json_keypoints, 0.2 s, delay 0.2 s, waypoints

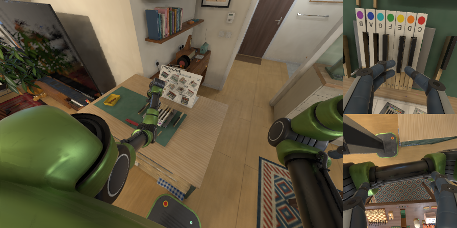R 270 -207 1447, 0 0 -100, 100 0 0, 126, tips 0 -75 146, 12 74 147, -12 74 147. L 631 501 992, 0 -9 -100, -3 100 -9, 19, tips 0 18 145, 12 -18 147, -12 -17 147. Base. Head 30 48. Camera 104 40 1663, 58 33 -75, 50 -87 0
{"right": {"points": [270.5, -206.6, 1566.8, 197.2, -206.7, 1447.0, 343.3, -206.7, 1446.7], "thumb": [0.0, -74.8, 145.6], "index": [11.5, 73.6, 146.7], "middle": [-11.5, 73.6, 146.7]}, "left": {"points": [631.7, 511.4, 1112.0, 630.9, 520.2, 990.8, 632.1, 481.7, 994.1], "thumb": [0.0, 18.2, 145.3], "index": [11.5, -17.8, 147.1], "middle": [-11.5, -17.3, 146.5]}, "base": [0.0, 0.0, 0.000], "head": [0.523, 0.838]}

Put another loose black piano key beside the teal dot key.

{"right": {"points": [270.4, -206.5, 1566.9, 197.3, -206.5, 1446.9, 343.4, -206.5, 1446.8]}, "left": {"points": [620.2, 616.7, 1105.3, 618.9, 624.5, 984.0, 620.4, 586.3, 987.6], "thumb": [0.0, 18.0, 145.3], "index": [11.5, -17.9, 147.0], "middle": [-11.5, -17.0, 146.5]}, "base": [-0.1, 0.1, 0.000]}
